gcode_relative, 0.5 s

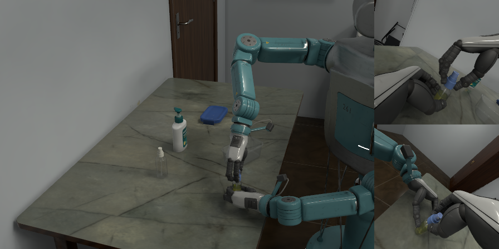R 579 -58 86, 0 0 -100, 80 60 0, 16, tips 14 30 124, 22 62 126, 4 60 124. L 581 -51 39, -28 -91 -31, -96 30 0, 23, tips 15 -28 124, 20 -66 125, 4 -65 124. Camera 1168 910 866, -35 -81 -46, -91 42 -4

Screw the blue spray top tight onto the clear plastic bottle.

T1 G91 G1 X0.0 Y-0.4 Z0.7 A-0.2 B0.0 C-49.6 S0.9
T1 M100 (thumb) 0.0 4.8 -1.9
T1 M100 (index) 0.2 -2.8 -1.1
T2 G91 G1 X0.0 Y0.2 Z0.0 A0.0 B0.0 C0.0 S7.5
